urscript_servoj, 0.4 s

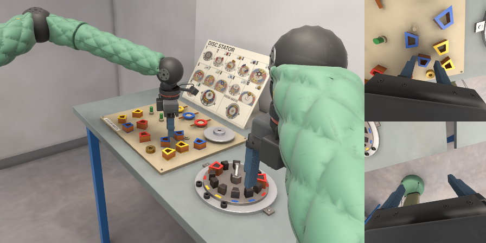R joints 107 76 -85 121 -75 106 -132, 586 -430 1124, 0 0 -100, 0 -100 0, 110. L joints 106 41 -111 103 99 -77 30, 782 173 924, 1 0 -100, -48 -88 0, 46. Torso joints 585. Camera 245 -657 1437, 52 73 -44, 82 -57 2
servoj([1.8758, 1.3220, -1.4829, 2.1183, -1.3054, 1.8517, -2.3041]) # right
rq_move(0) # right
servoj([1.8555, 0.7235, -1.9423, 1.8040, 1.7302, -1.3363, 0.5267]) # left
rq_move(148) # left
set_torso([0.585])

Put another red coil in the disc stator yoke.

servoj([1.8754, 1.3227, -1.4832, 2.1165, -1.3059, 1.8521, -2.3068]) # right
servoj([1.8663, 0.9115, -1.9532, 1.8258, 1.7018, -1.3797, -0.0463]) # left
